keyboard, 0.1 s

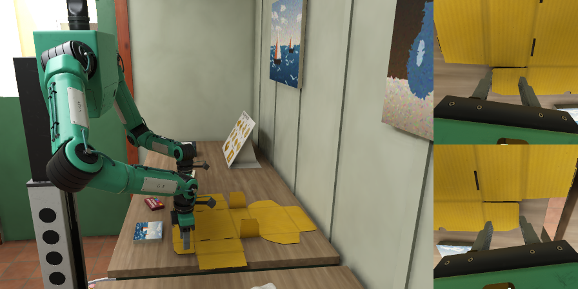R -113 625 1020, -3 100 9, 27 9 -96, 51. L -137 630 1357, 1 100 -9, -1 -9 -100, 50. Base. Camera 668, 0 27 96, 100 1 0

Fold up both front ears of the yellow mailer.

R> d3 s1 e2 L> a2 w3 q2
